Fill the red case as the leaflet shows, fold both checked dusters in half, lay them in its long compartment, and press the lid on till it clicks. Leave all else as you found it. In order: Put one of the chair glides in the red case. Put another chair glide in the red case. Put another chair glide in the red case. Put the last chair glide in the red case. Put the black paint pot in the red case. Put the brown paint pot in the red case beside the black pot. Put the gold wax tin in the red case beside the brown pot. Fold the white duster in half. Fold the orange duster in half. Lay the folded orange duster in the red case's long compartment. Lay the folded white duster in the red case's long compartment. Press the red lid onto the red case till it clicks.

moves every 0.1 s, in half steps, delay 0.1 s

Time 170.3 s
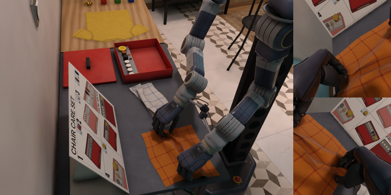C543 R525709425497600499413497450025t515525625i521564626m504566626r488566622l473568609e557667517 L539709381497600499593503537000t515466625i520452625m505452625r487453622l472451610e616673445

Rt500508500i500494500m500494500r500495500l500495500
Rt500503500i500494500m500495500r500495500l500495500
Rt501503499i500493500m500494500r500495500l500495500
R497508503i500493500m500494500r500495500l500495500
Ri500493500m500494500r500495500l500495500
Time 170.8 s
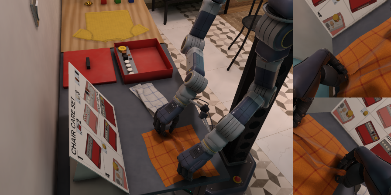C543 R525709425497600499413497450016t515525625i521555626m504557626r488558622l473560609e557667517 L539709381497600499593503537000t515466625i520452625m505452625r487453622l472451610e616673445

Ri500493498m500494499r500495500l500495500
R500506502i500494498m500494499r500495500l500495500
Rm500495500r500495500l500495500
Rm500495500r500495500l500495500
Rt501511498i500500501m500500499r500495500l500495500
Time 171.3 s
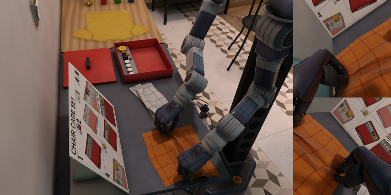C543 R525709425497600499413497450006t515525625i521543623m504548626r488551622l473552609e557667517 L539709381497600499593503537000t515466625i520452625m505452625r487453622l472451610e616673445

Rt502522495i499496498m500498498
Rt503531490i499491495m500496497
R500506502t503529489i499490495
Rt503527490
hold
Rt503527490m501496498
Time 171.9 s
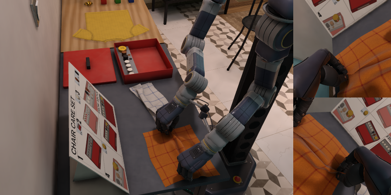C543 R525709425497600499413497450000t515531624i520545624m504546624r488547622l473549609e557667517 L539709381497600499593503537000t515466625i520452625m505452625r487453622l472451610e616673445

R498506502
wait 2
R497504503500502500500 L502504502500500498500
R497504503500502498500
R498502502 L502502500
R500500502 L502500500
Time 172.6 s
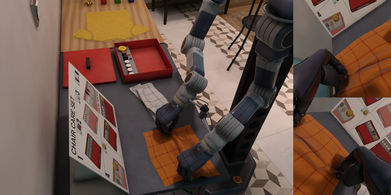C543 R525709425498600499413498451000t515532624i520546624m505546624r488547622l473549609e557667517 L539709381498600499593502537000t515466625i520452625m505452625r487453622l472451610e615673445

R500498502
R500496502 L502498500
hold
R502496502 L502498502
R502494502 L502498502
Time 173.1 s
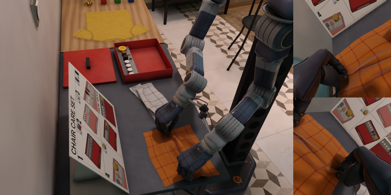C543 R525709425498600499413498451000t515533624i520546624m505546624r488547622l473549609e557667517 L539709381498600500593502537000t515466625i520452625m505452625r487453622l472451610e615673444

R502494502 L502496502
R502490502 L502492502
R502486502500498500500 L502486502500502500500
R502484502500496500500 L502484502500504500500
R500482502500494500500 L502482500500508500500
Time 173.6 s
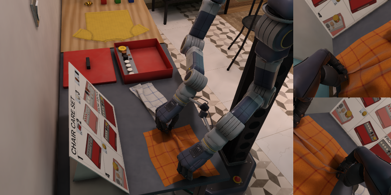C543 R525707425498600499413498450000t515533624i520546624m505546624r488547622l473549609e557667517 L539707381498600500593502536000t515465625i520452625m505452625r487453622l472451610e614673444

R500476502500492500500 L502478502500512500500
R502472500500492500500 L502474502500512500500
R502474502500492500500 L502474500500510500500
R502478502500494500500 L500476502500510500500
R502488502 L500484502
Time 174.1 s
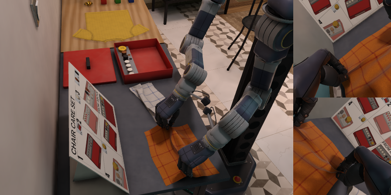C543 R525700425498600499417498444000t515533624i520546624m505546624r488547622l473549609e556667517 L539701381498600500596502526000t515465625i520452625m505452625r487453622l472451610e610674443

L502494502
R502498502
hold
R500494502 L500494500
R490466500500498500500 L491466496500506498500
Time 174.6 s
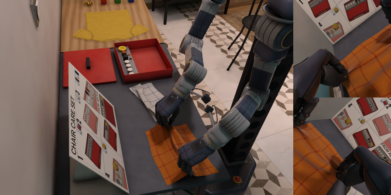C543 R525699425498600500417498444000t515533624i520546624m505546624r488547622l473549609e555666517 L539699381498600500597502525000t515465625i520452625m505452625r487453622l472451610e609674442

R478436495500498498500 L479436493500510498500
R469428493 L470426489500512498500
R461432492501498496500 L462432486498510498500
R450442487 L448442483500506498500
R440458483500500500500 L440458483
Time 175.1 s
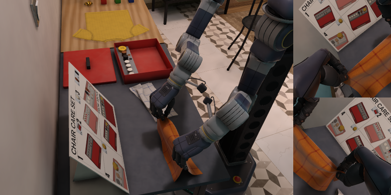C543 R516683423500600500418500442000t515533624i520546624m505546624r488547622l473549609e548660510 L531683378500600500599500516000t515465625i520452625m505452625r487453622l472451610e588673432

R444492486 L444492484
R457526489 L459526489
R492552500 L492550498
R526564512 L525562509
R551562519 L549560519
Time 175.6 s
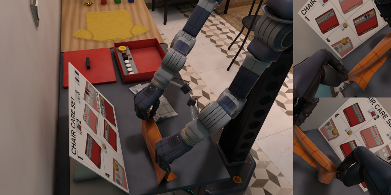C543 R507688420500600501418501443000t515533624i520546624m505546624r488547622l473549609e547659510 L521688375501600501599499516000t515465625i520452625m505452625r487453622l472451610e587673432

R563552522 L563552522
R565550522 L567548523
R563550522 L565546522
R561546521 L561544519
R557542520 L555540518
